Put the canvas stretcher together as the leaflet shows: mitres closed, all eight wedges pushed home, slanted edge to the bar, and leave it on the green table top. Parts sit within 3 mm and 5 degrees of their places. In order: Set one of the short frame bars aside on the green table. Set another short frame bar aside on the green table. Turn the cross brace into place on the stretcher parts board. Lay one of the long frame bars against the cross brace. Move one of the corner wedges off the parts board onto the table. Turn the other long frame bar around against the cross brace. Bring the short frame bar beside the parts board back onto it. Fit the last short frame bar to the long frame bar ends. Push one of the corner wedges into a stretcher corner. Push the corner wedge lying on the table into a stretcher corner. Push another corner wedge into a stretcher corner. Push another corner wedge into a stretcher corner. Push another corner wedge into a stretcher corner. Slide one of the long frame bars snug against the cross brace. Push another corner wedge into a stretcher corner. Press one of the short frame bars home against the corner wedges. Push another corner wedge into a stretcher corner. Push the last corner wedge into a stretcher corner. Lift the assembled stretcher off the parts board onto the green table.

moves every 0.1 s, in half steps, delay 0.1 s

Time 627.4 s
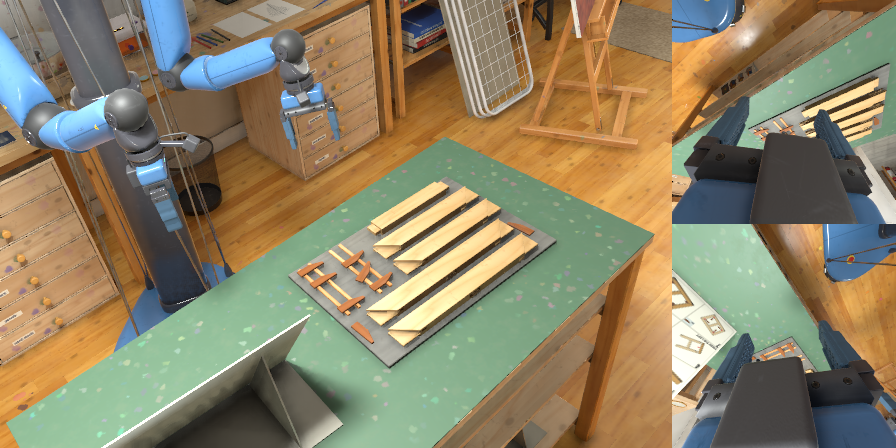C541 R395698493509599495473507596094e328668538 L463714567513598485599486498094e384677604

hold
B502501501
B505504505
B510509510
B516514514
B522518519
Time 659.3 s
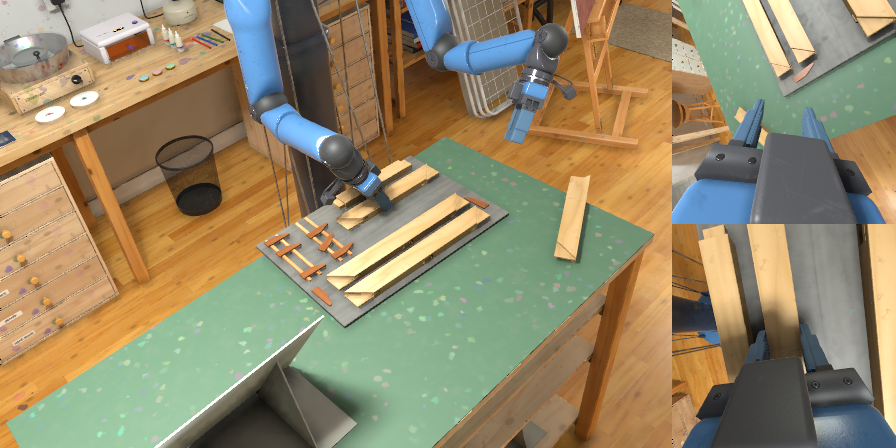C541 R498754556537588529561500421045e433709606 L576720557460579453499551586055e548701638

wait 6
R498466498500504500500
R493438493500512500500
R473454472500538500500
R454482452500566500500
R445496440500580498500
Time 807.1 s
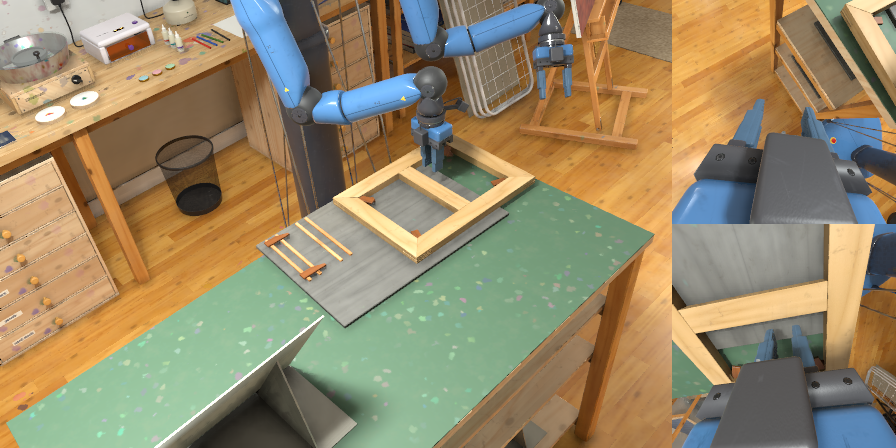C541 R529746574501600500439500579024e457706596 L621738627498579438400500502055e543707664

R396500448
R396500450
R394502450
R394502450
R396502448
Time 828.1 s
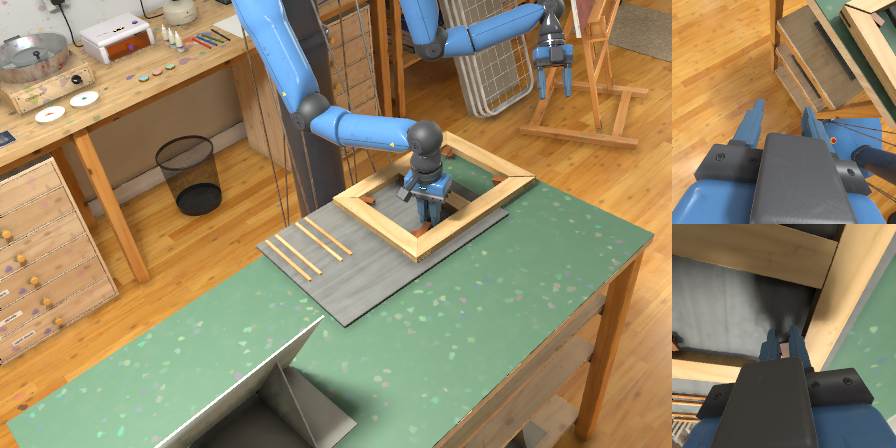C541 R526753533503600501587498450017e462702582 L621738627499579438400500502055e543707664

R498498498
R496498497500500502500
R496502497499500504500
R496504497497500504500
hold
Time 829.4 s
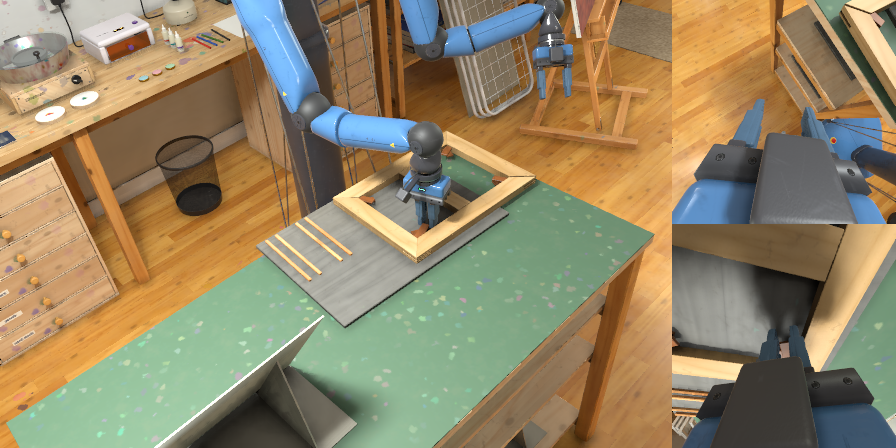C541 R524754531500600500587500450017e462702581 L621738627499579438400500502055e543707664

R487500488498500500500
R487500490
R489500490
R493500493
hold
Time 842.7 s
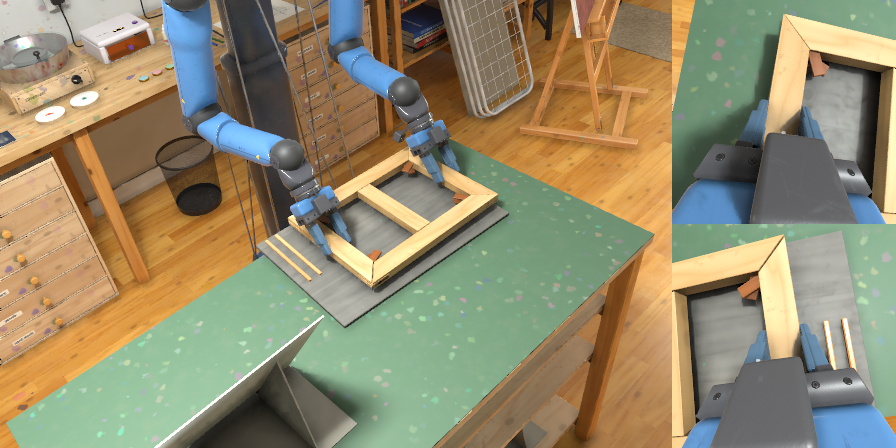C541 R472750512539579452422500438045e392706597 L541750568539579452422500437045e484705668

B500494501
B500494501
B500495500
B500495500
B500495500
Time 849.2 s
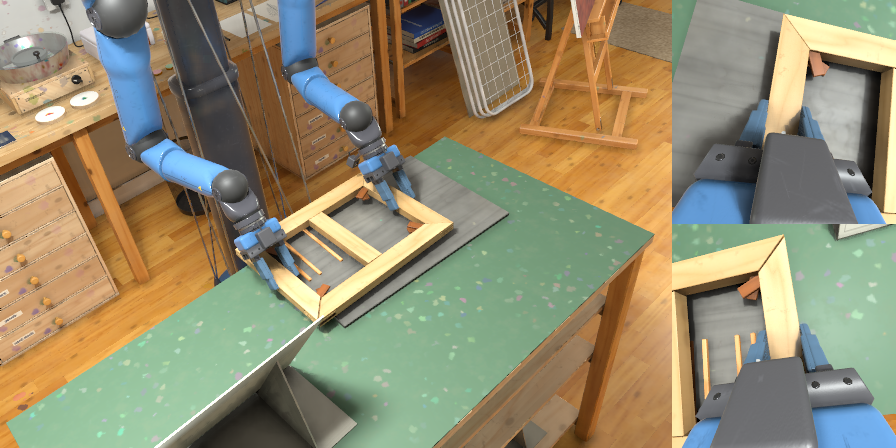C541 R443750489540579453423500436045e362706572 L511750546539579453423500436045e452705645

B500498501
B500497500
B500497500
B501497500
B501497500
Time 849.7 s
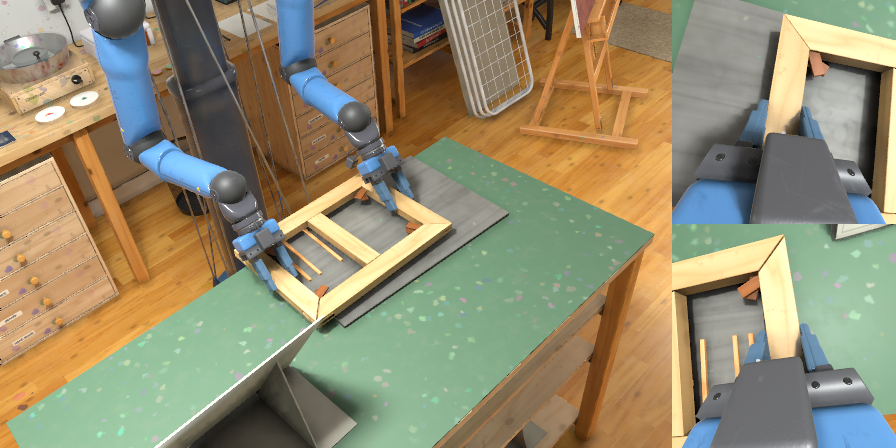C541 R442750489540579453423500436045e361706572 L510750546540579453424500436045e451705645

B500497500
B500497500
B500496500
B500496501
B500496501
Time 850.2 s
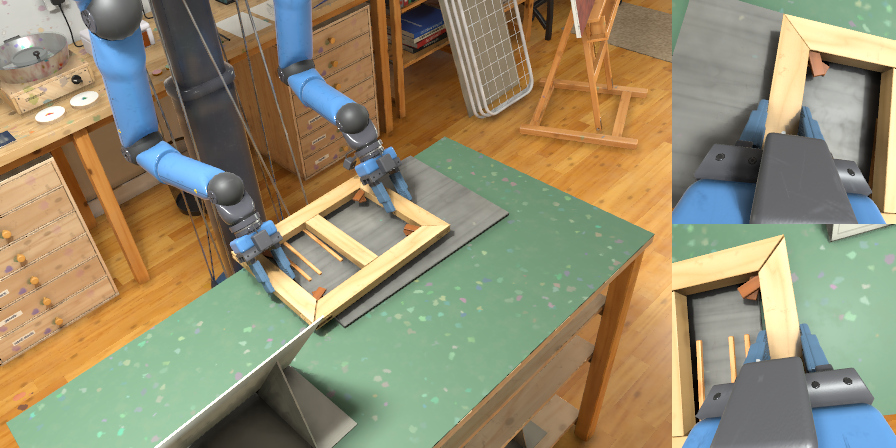C541 R441750487540579453423500436045e360706570 L509750544540579453424500436045e450705643

B500495500
B500495500
B500495500
B500495500
B500495501
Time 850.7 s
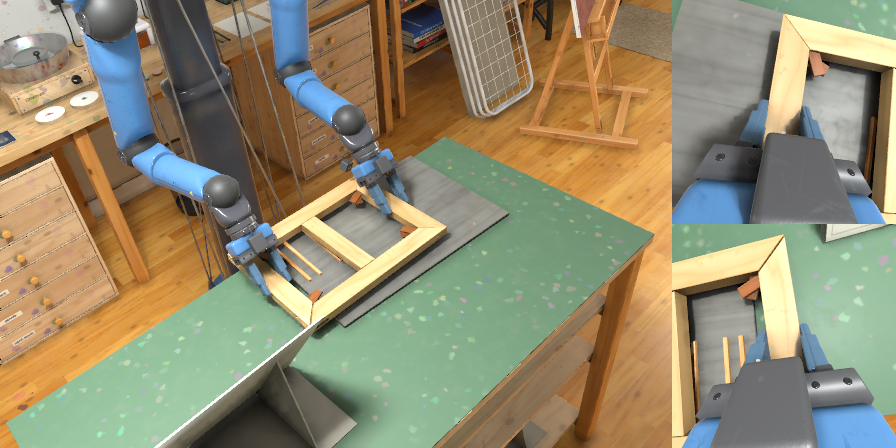C541 R439750486540579453423500436045e358706569 L507750543540579453424500435045e448705642

B500495501
B500495500
B500495500
B500494501
B500494501
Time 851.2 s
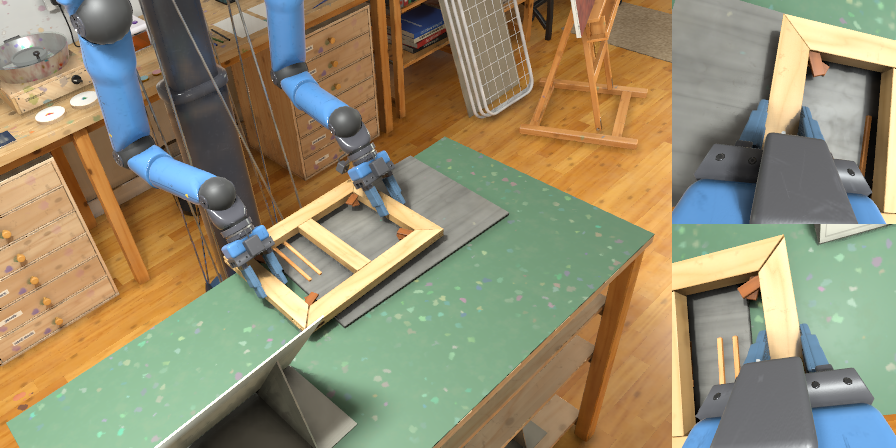C541 R437750484540579453423500436045e356706567 L505750541540579453424500435045e446705640

B500495500
B500495500
B500495500
B500495500
B501495501
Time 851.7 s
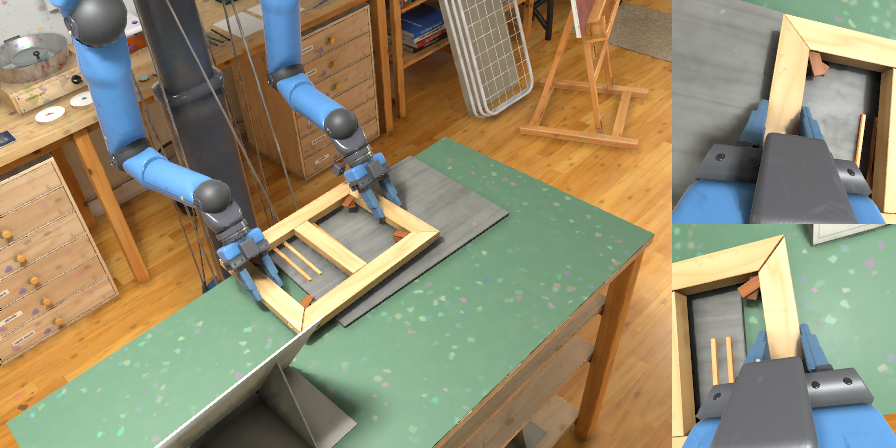C541 R434750482540579453423500436045e353706565 L502750539540579453424500435045e443705639

B501495501
B500496500
B500496500
B500496500
B500496500
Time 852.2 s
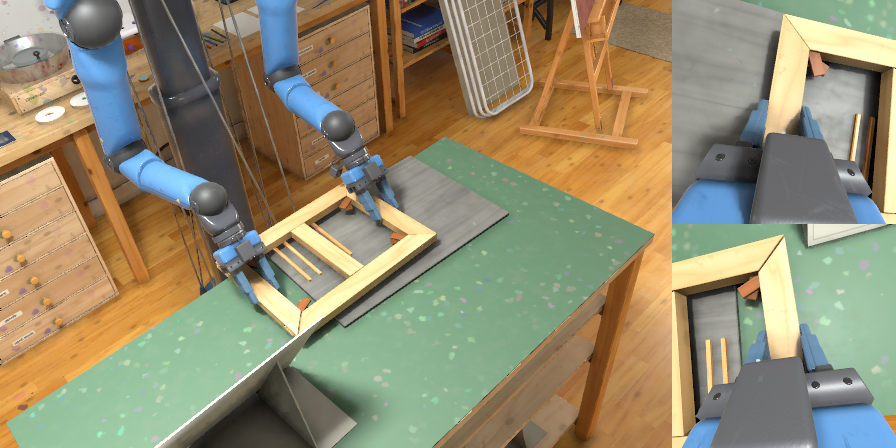C541 R433750481540579453424500435045e351706563 L501750538540579453424500435045e441705637

B500496500
B500496501
B500497501
B500498500
B500498500
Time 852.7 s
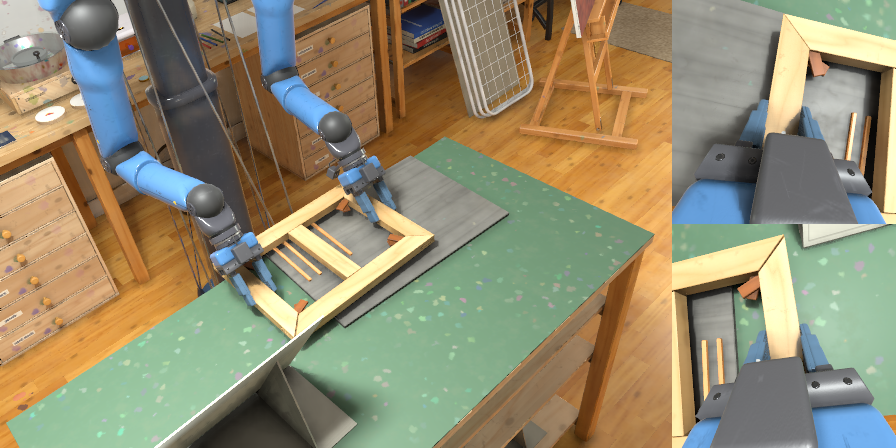C541 R431750479540579453424500435045e350706562 L499750537540579453424500435045e439705636

B500498500
B500498500
hold
B500499500
hold
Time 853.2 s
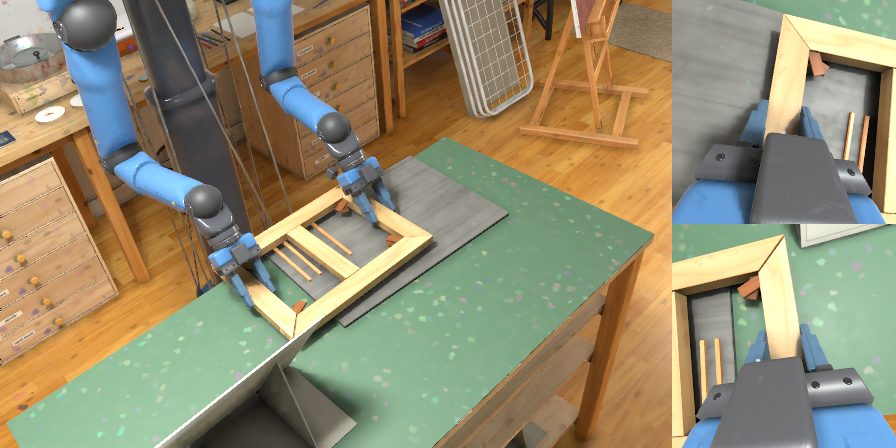C541 R431750479540579453424500435045e349706561 L498750536540579453424500435045e439705635

hold
B500496500
B500490501
B500487501
B500491501
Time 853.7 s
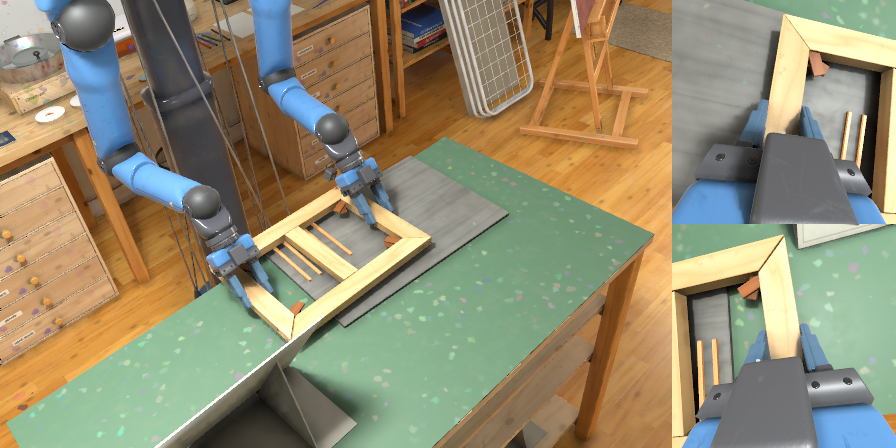C541 R429750478540579453424500435045e347706560 L497750535540579453424499435045e437705634

hold
B500499500
B500498500
B500497500
B500496500
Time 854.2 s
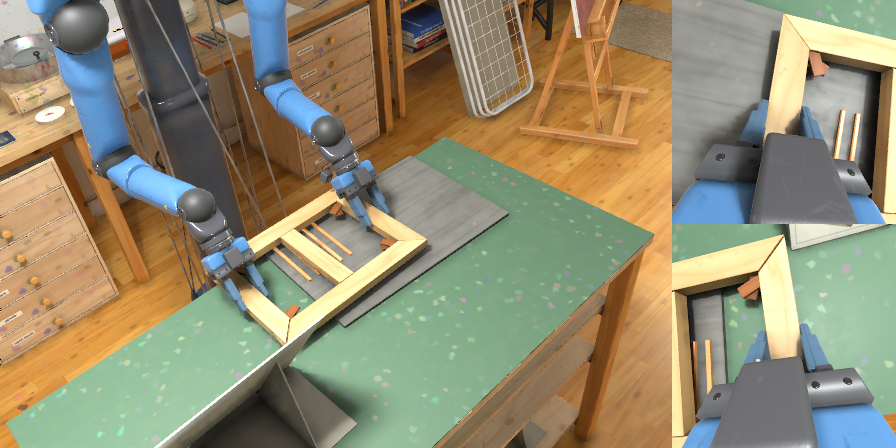C541 R427750476540579453424500435045e345706558 L495750534540579453424499435045e435705632

B501495500
B501494501
B500493501
B500492500
B500492500
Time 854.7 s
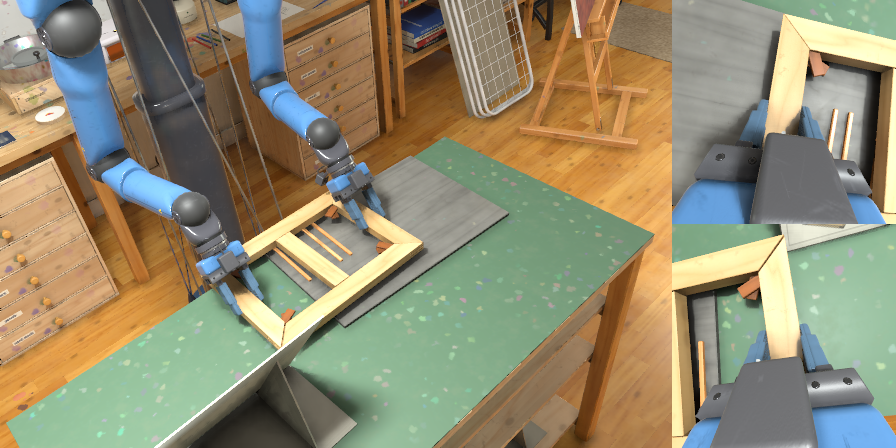C541 R425750474540579453424500435045e343706556 L492750531540579453424500435045e432705630

B500492501
B500491501
B500490501
B500490501
B500490501
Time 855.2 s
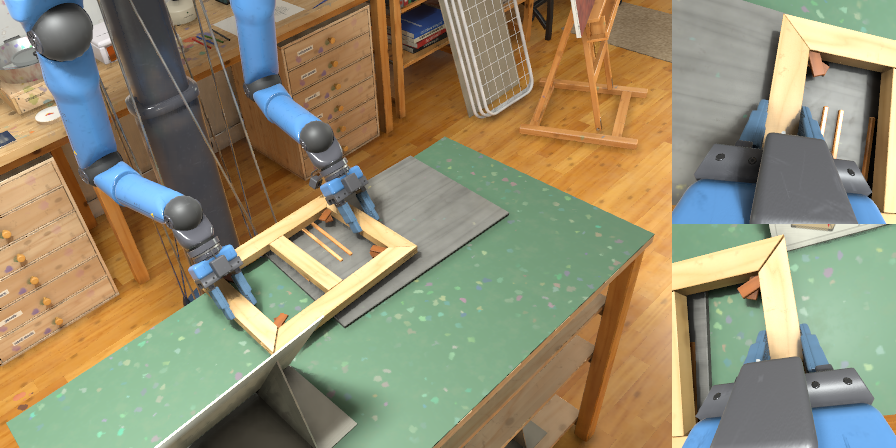C541 R421750471540579453424500435045e339706553 L488750529540579453425500434045e428705627

B500489500
B501489500
B501490501
B500490501
B500490501
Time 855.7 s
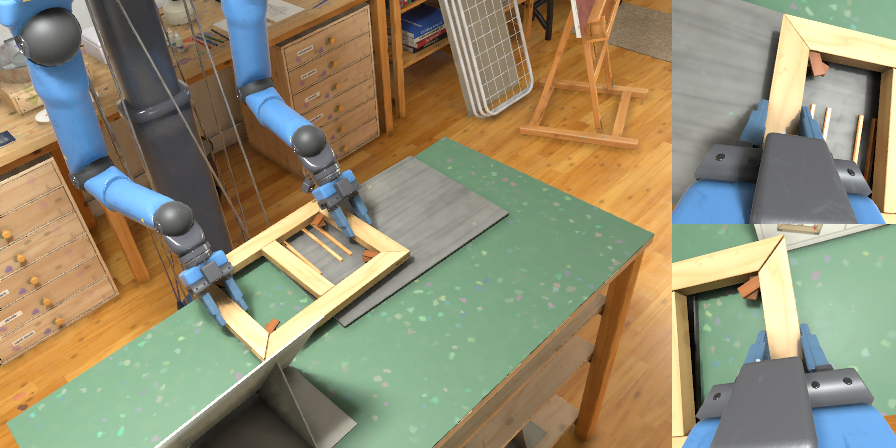C541 R417750467540579453424500435045e335706549 L484750525540579453425500434045e424705624

B500490501
B500491501
B500492500
B500492500
B500493501
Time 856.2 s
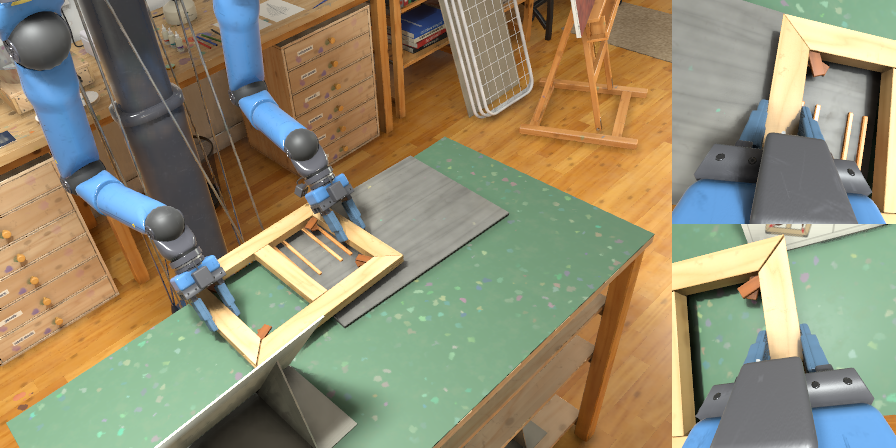C541 R413750464541579453424500435045e331706546 L480750522541579453425500434045e420705621

B500494501
B500494500
B500495500
B501497500
B500498500
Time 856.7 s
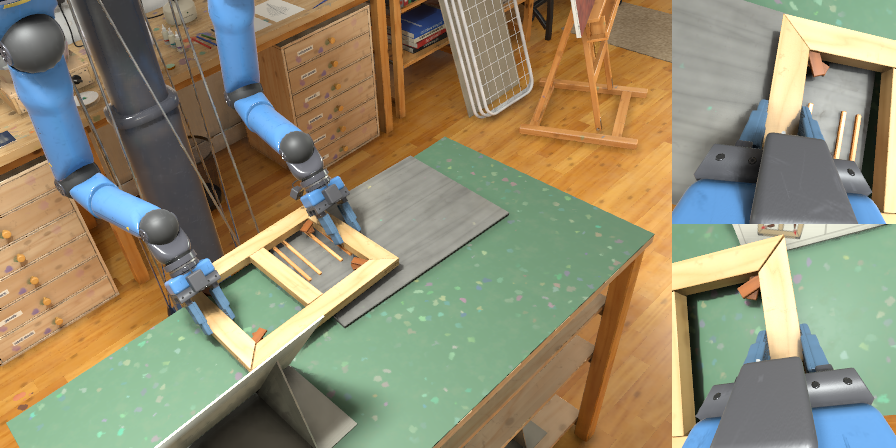C541 R411750462541579454425500434045e328706544 L478750521541579454425500434045e417705619

B500498500
hold
hold
hold
B500499500
hold
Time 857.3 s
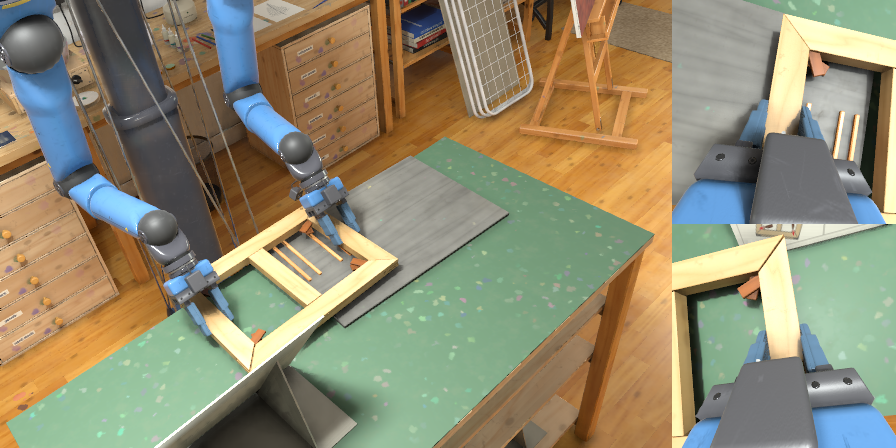C541 R410750462541579454425500434045e328706543 L477750520541579454425500434045e416705618

B500498500
B500498501
B500497501
B500497500
B500497500
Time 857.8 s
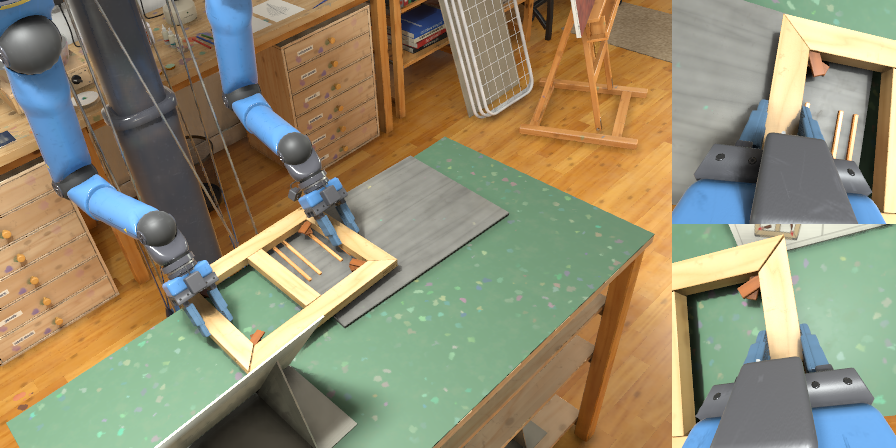C541 R410750461541579454425500434045e327706542 L477750520541579454425500434045e415705617

B500497500
B500497500
B500497500
B500496500
B500495501
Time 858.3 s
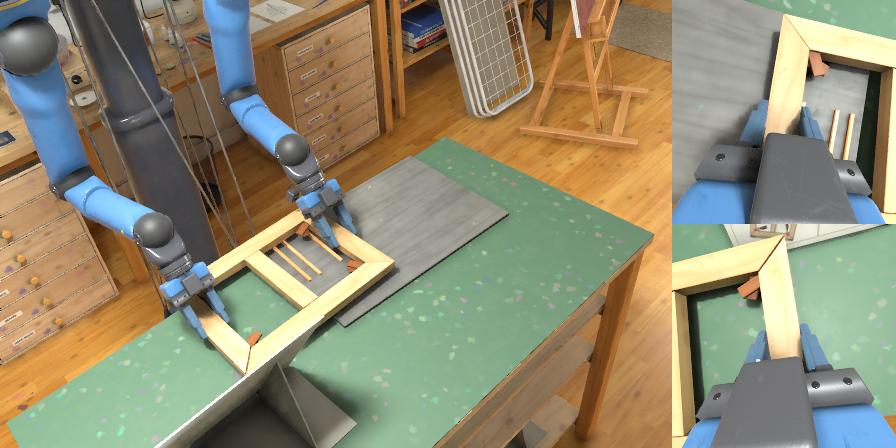C541 R408750460541579454425500434045e325706541 L475750519541579454425500434045e414705616

B500495501
B500496500
B500496500
B500495500
B500495500
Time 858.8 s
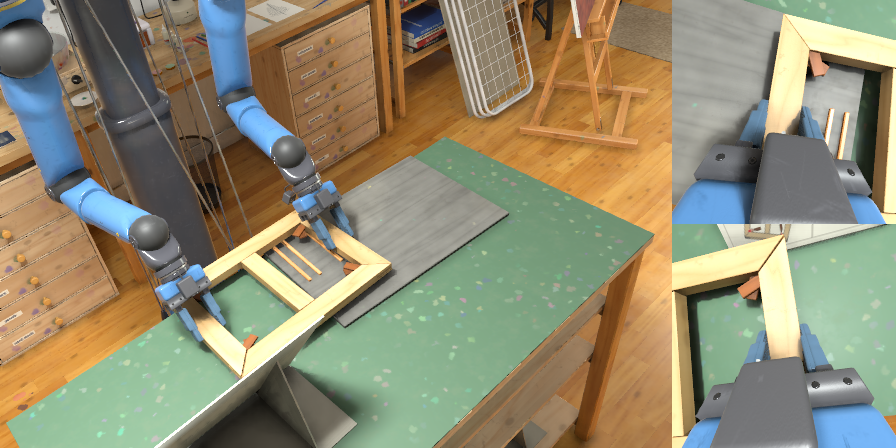C541 R407750458541579454425500434045e324706540 L473750517541579454425500434045e412705615

B501495501
B501494501
B500494500
B500495500
B500495500
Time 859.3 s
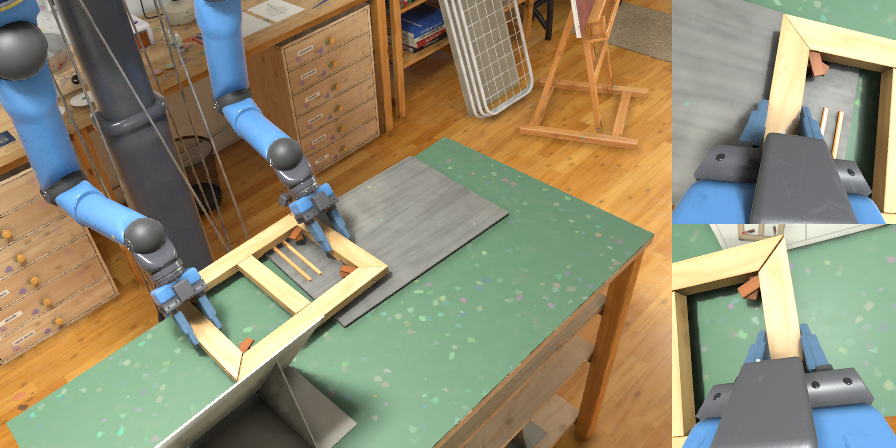C541 R405750456541579454425500434045e321706537 L471750515541579454425500434045e410705613

B500495501
B500495501
B500495500
B500495500
B500495500
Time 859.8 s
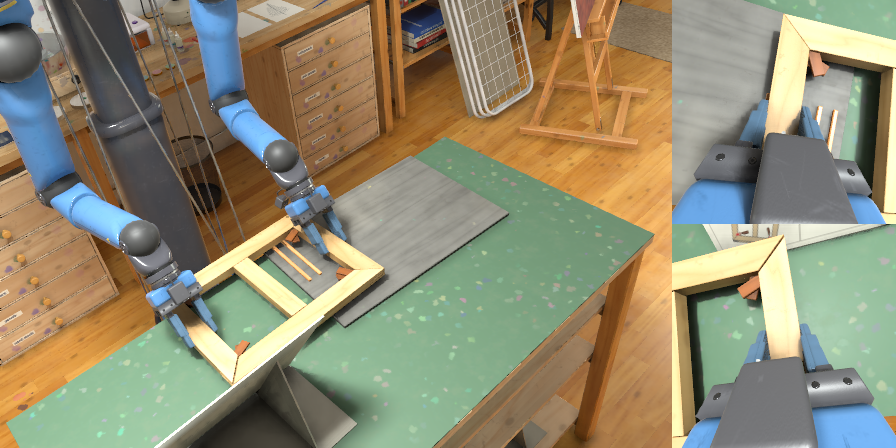C541 R403750455541579454425500434045e319706536 L469750514541579454425500433045e407705611

B500495500
B500495501
B500495501
B500496500
B500496500
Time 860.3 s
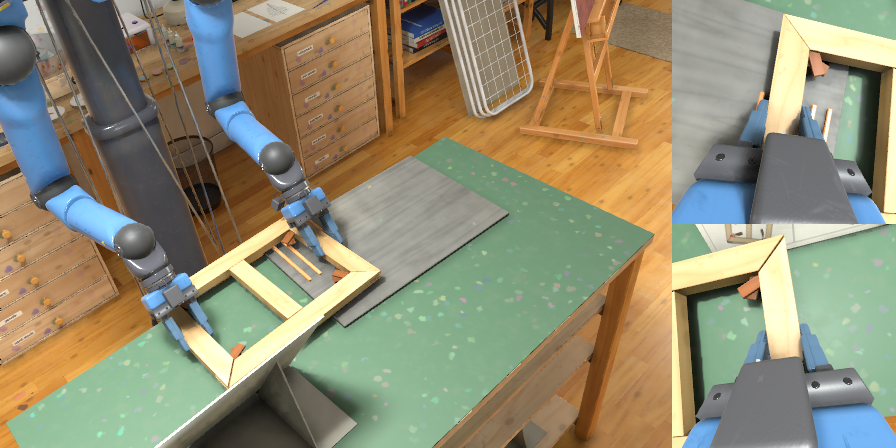C541 R401750453541579454425500434045e317706534 L467750512541579454426500433045e405705609

B500496500
B500496500
B500497500
B500497501
B500498501
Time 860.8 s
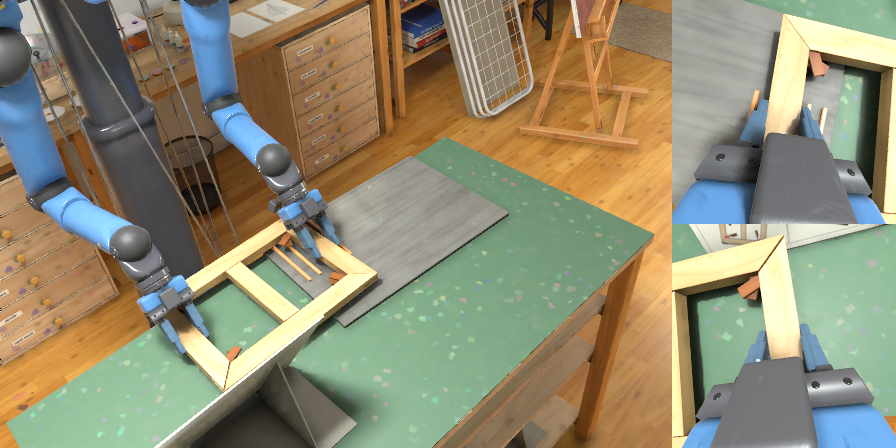C541 R399750452541579454425500434045e315706532 L465750511541579454425500433045e403705608

B500498500
B500498500
B500498500
hold
B500499500
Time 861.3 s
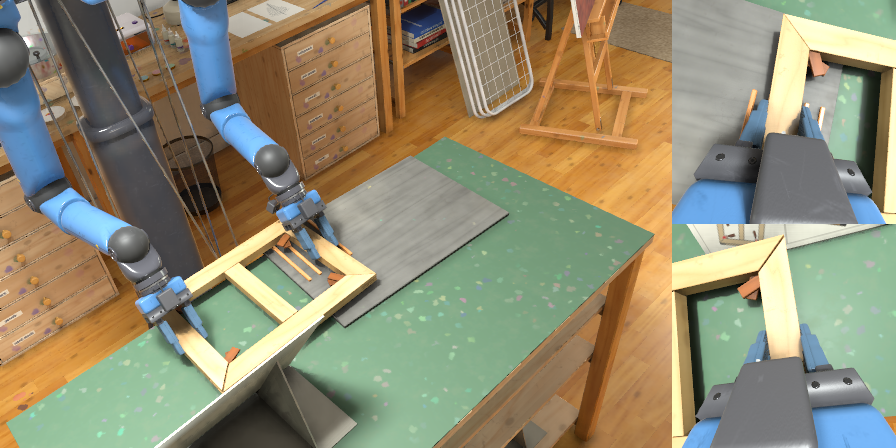C541 R398750451541579454425500434045e315706532 L465750510541579454426500433045e403705608

hold
B500499500
B501495500
B501488501
B500486501
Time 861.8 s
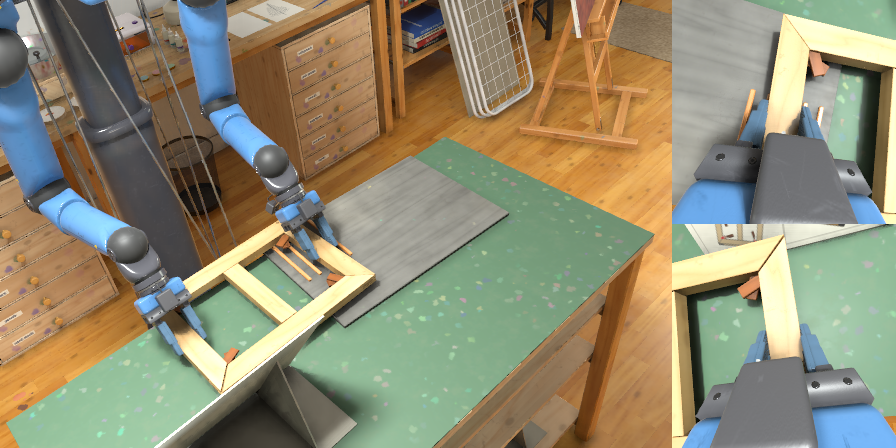C541 R398750451541579454425500434045e314706531 L464750510541579454426500433045e402705607

B500492501
B500497500
hold
B500499500
B500497501
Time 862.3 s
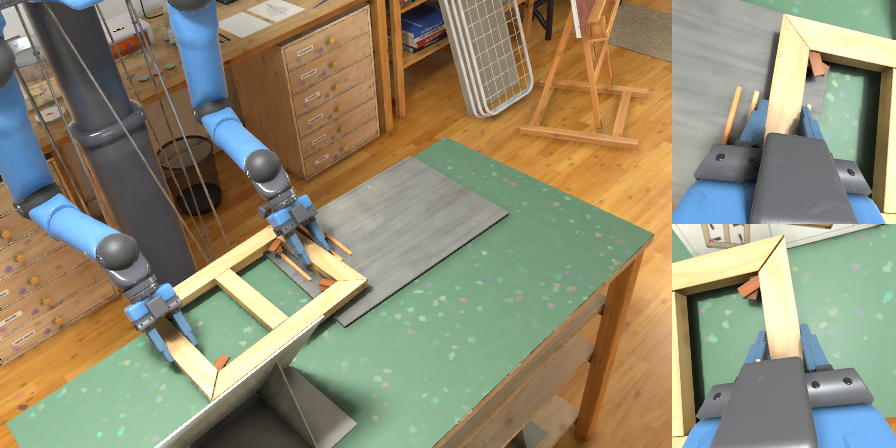C541 R394750448541579454425500434045e311706528 L460750507541579454426500433045e398705604

B500495501
B500494500
B500494500
B500493500
B500492501
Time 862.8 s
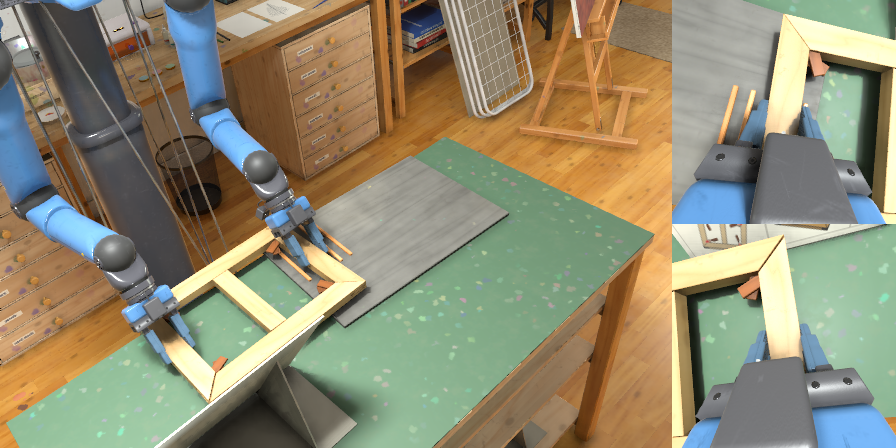C541 R392750446541579454425500433045e309706526 L459750505541579454426500433045e396705603

B500492501
B501492500
B501491500
B500490501
B500489501
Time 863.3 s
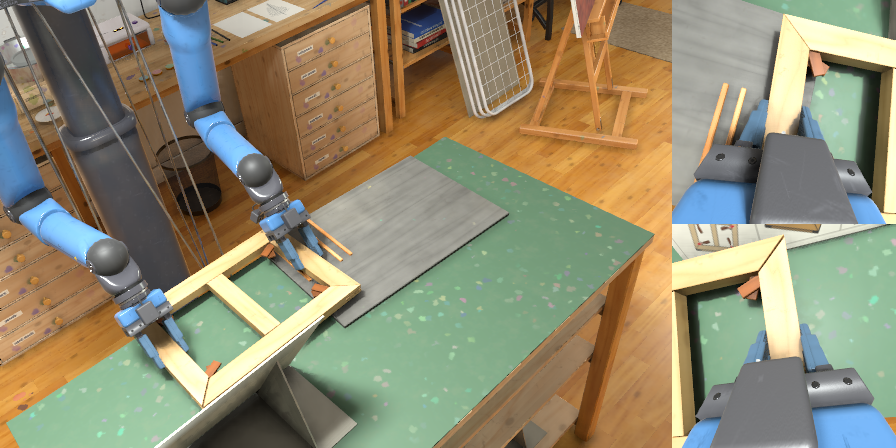C541 R390750443541579454426500433045e305706523 L456750503541579454426500433045e393705600

B500489501
B500490501
B500490501
B500490501
B500490500
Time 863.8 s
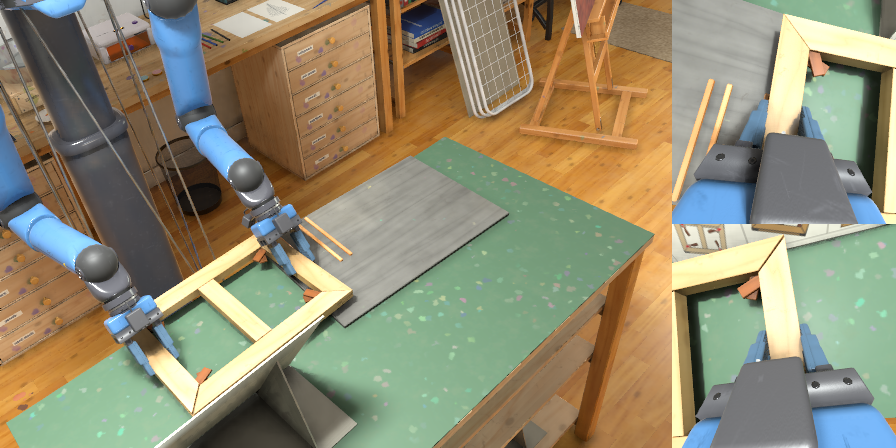C541 R385750440542579454426500433045e301706519 L451750499541579454426500432045e388705596

B501490500
B501490501
B500491501
B500492501
B500492501
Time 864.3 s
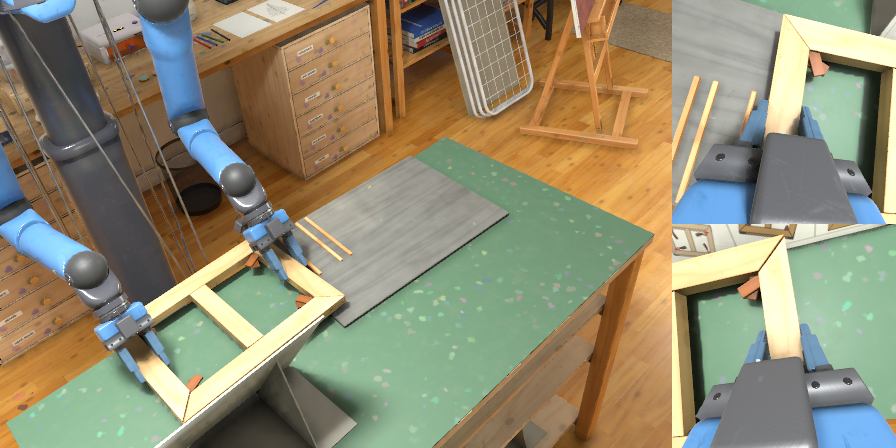C541 R382750436542579454426500433045e297706516 L447750496542579455426500432045e384705593

B500493500
B500494500
B500495500
B500495500
B500496500
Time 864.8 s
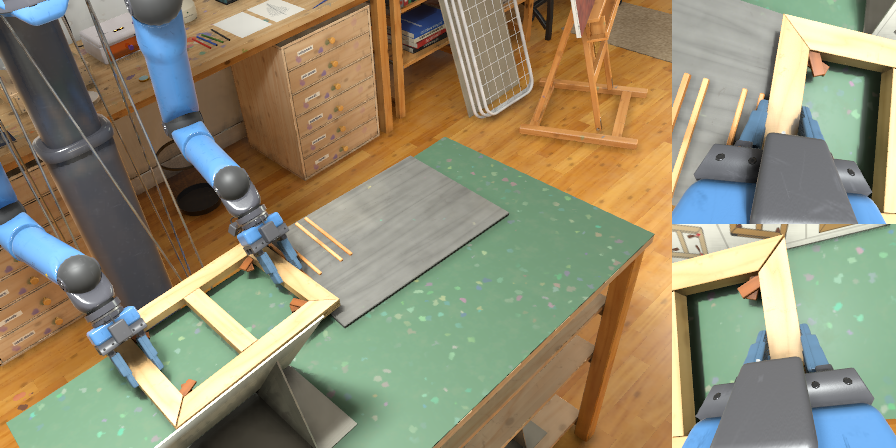C541 R379750434542579454426500433045e294706513 L445750494542579455426500432045e381705590

hold
B500499501
hold
hold
B500499500
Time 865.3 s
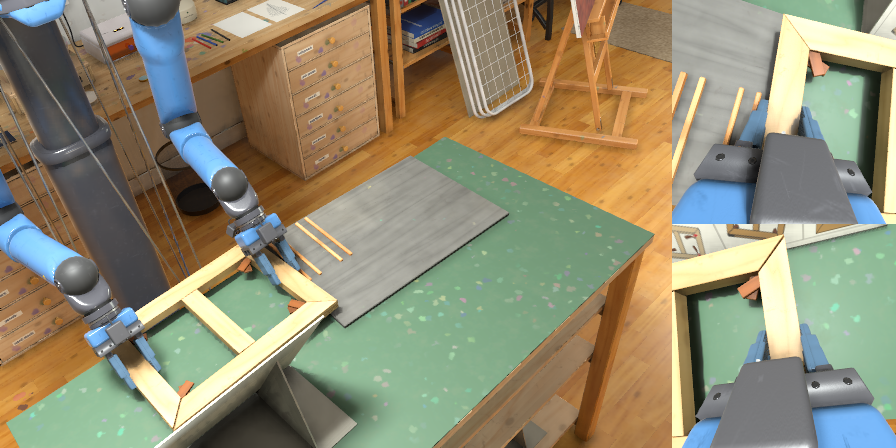C541 R378750433542579455426500433045e293706512 L444750493542579455427500432045e380705590

hold
B500498500
B500497500
B500496500
B500496500
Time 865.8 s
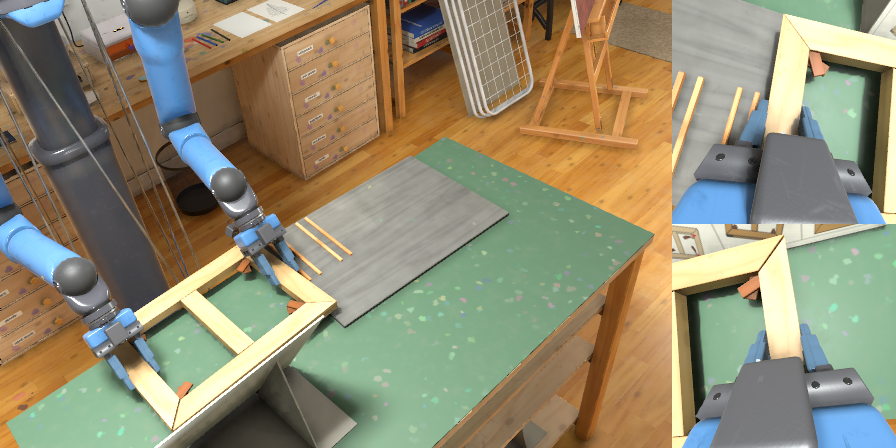C541 R378750433542579455426500433045e293706512 L443750493542579455427500432045e379705589

B500496500
B500496500
B500496500
B500495501
B501495501
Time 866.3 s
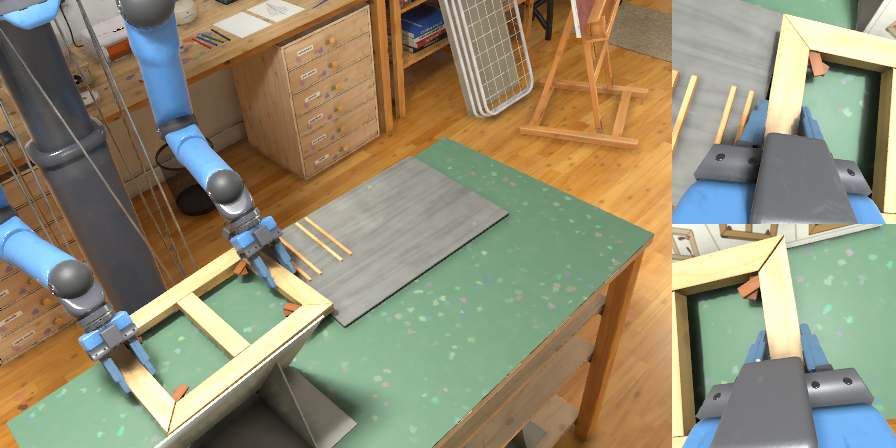C541 R376750431542579455426500433045e291706510 L441750491542579455427500432045e378705588

B501495500
B500495500
B500495500
B500495500
B500495501
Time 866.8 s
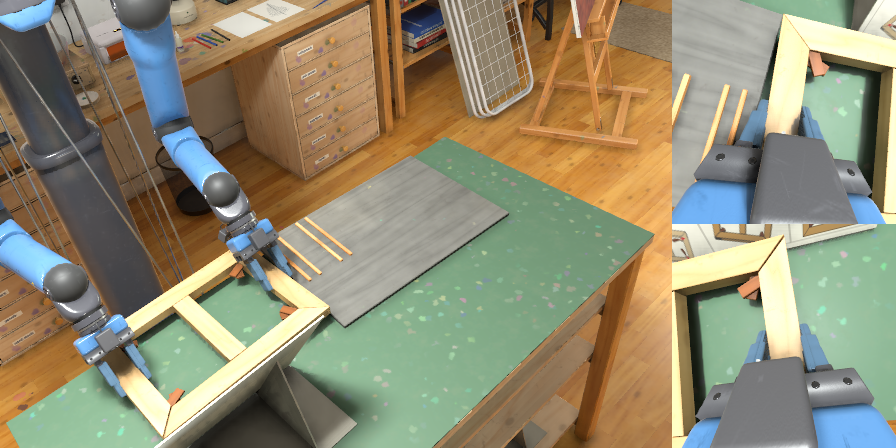C541 R374750429542579455426500432045e289706508 L439750489542579455427500432045e376705586

B500495501
B500496500
B500496500
B500497500
B500497500
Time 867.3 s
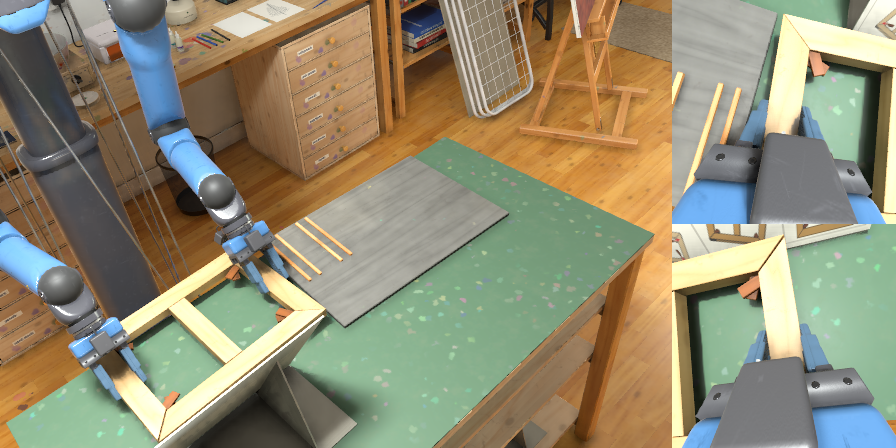C541 R372750428542579455426500432045e287706507 L437750488542579455427500432045e374705584

B500498500
B500498501
hold
hold
hold
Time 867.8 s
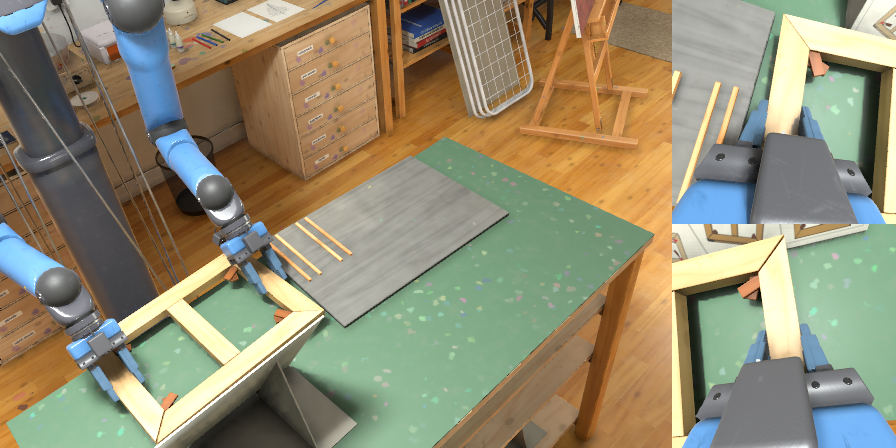C541 R371750427542579455427500432045e286706506 L437750487542579455427500432045e373705583

hold
R497504494 L497504492
R494512485 L496512483
R494516481500502500500 L497516479500502500500
R494518481 L497518479
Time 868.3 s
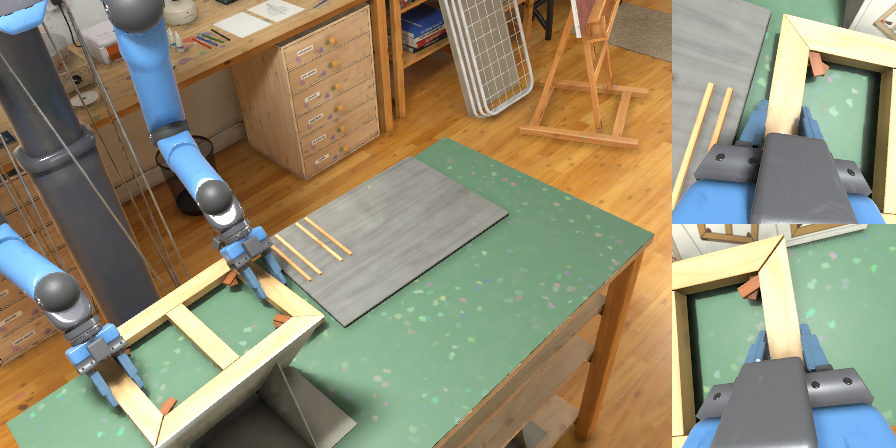C541 R371752425542579455426500432045e287706506 L436752485542579455427500432045e374705582

R496516487 L496516485
R497512494 L497512492
R498508498 L498510498
R498506502 L500506500
hold
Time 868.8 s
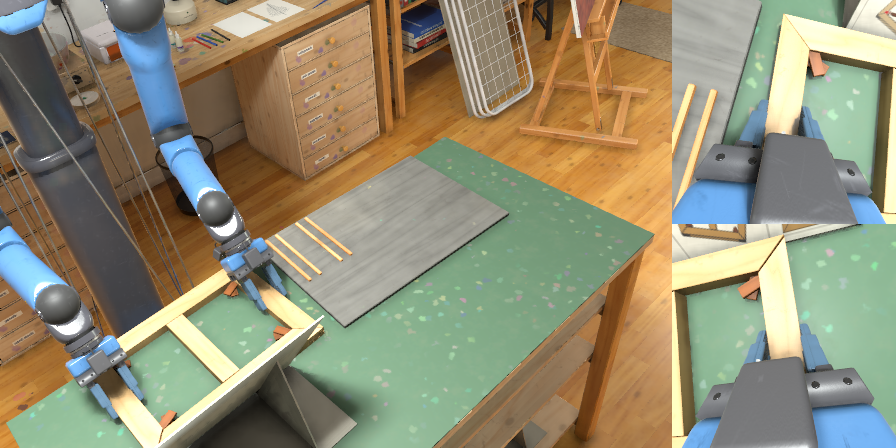C541 R370756422541579454426500433045e289707505 L436756482541579454426500432045e376706580

hold
hold
R500500500500500500513 L500500502500500500513
hold
R500500500
hold
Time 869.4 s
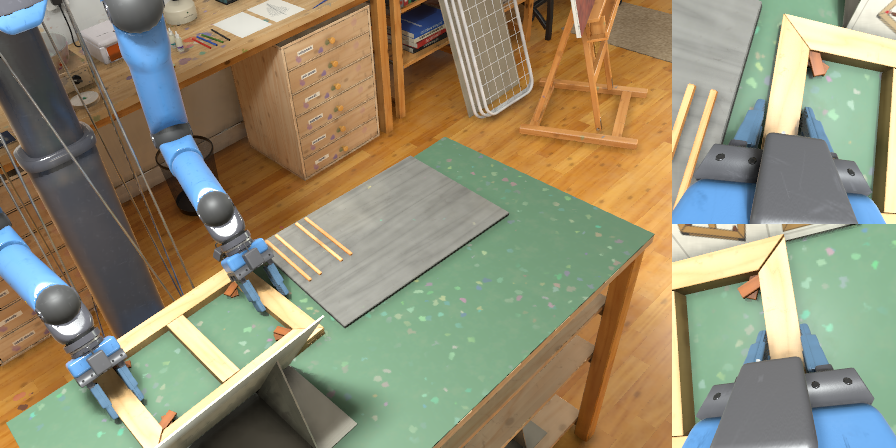C541 R370756422542579454426500433045e289707505 L436756482542579454426500432058e376706580

hold
hold
hold
hold
R495472505 L495474505
R490446511 L491446509
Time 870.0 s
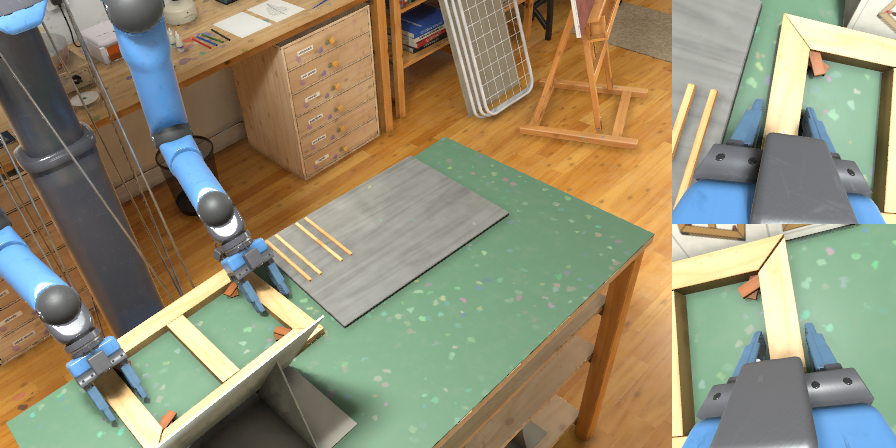C541 R370756422542579454426500433058e289707505 L436756482541579454426500432058e376706580

R488438513 L489438511
R490444511 L489442511
R495466505 L493464505
hold
L502500498
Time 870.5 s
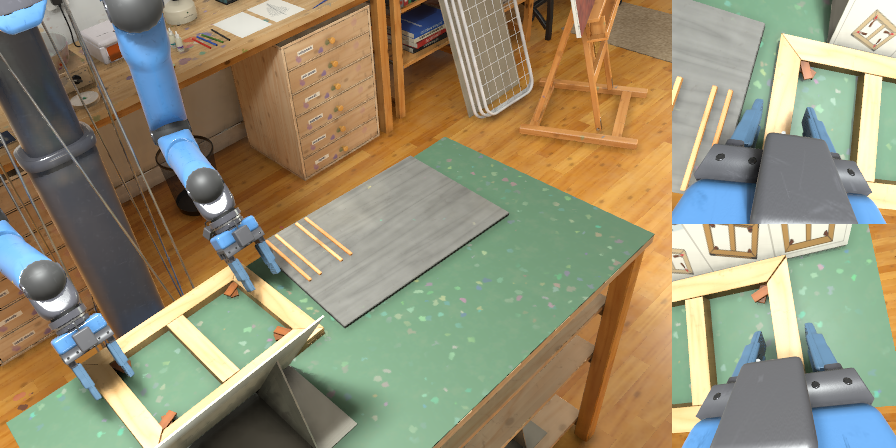C541 R367743425542579454426500433058e287706507 L433743484541579454426500433058e375705583

R500500498
R504496503504502499536 L505500507502500500536
R526482516519506494500 L529498538505500505500
R551470527534510490500 L555496572511502510500
R561464528540512489500 L567498586513502510500
